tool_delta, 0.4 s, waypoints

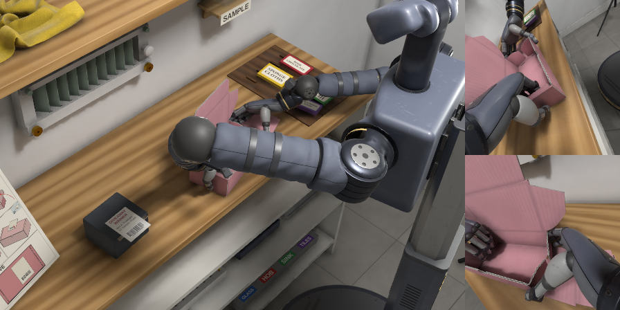R 98 1370 1464, -39 62 -69, -87 0 49, 96, tips 14 -17 119, 21 114 120, 5 113 122, -12 106 121, -27 104 103. L 9 1382 1279, 0 100 0, -48 0 -87, 10, tips 15 -37 122, 21 -62 125, 5 -62 124, -12 -62 121, -28 -61 110. Base. Camera 2268, 3 70 71, 100 -5 0

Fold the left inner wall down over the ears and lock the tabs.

R501499501501500500499t499502501i501496502m499500500r500500500l500500500 L500498494500500500490t504470485i499520492m500509497r500503499l500502500 B500500500
